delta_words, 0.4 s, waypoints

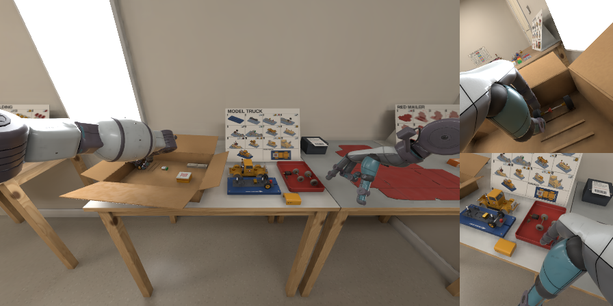R 373 344 416, -42 89 -17, -7 16 98, 85, tips 22 -13 152, 21 129 153, 9 54 93. L -454 438 695, -36 92 15, 92 37 -12, 6, tips 21 -38 152, 24 -76 154, 9 -54 85. Base. Head 0 28. Camera 471, 0 47 88, 100 0 0

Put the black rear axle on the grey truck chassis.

R close 1t500500500i501500501m500500500 L right 2 up 8 tipright 1 close 6t501490498i501509497m500500496 B500500500
